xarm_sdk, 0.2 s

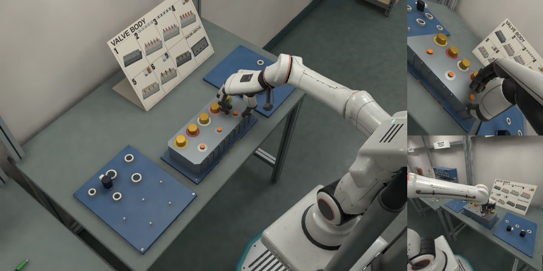R 526 -2 95, 6 -4 -100, 90 44 3, 40, tips 21 36 177, 34 98 178, 9 97 178, -14 56 92, -30 55 84. Base. Camera -111 679 1224, 45 -38 -81, -64 -77 0
arm.set_servo_cartesian([526.0, -1.9, 94.9, 178.0, 3.4, 116.1])
arm.set_gripper_position(252)
arm.move_thumb(20.8, 35.8, 176.7)
arm.move_index(34.1, 97.7, 178.4)
arm.move_middle(9.2, 97.3, 178.1)
arm.move_ring(-14.1, 56.1, 92.2)
arm.move_little(-30.2, 55.3, 83.9)
base.move(0.0, 0.0, 0.0)

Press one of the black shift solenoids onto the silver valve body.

arm.set_servo_cartesian([525.9, -2.2, 97.1, 178.0, 3.4, 116.1])
arm.set_gripper_position(253)
arm.move_thumb(21.0, 35.8, 176.7)
arm.move_index(33.2, 97.5, 178.4)
arm.move_middle(9.2, 97.7, 178.1)
arm.move_ring(-14.2, 57.2, 93.8)
arm.move_little(-30.2, 55.3, 84.6)
base.move(-0.1, -0.1, 0.0)
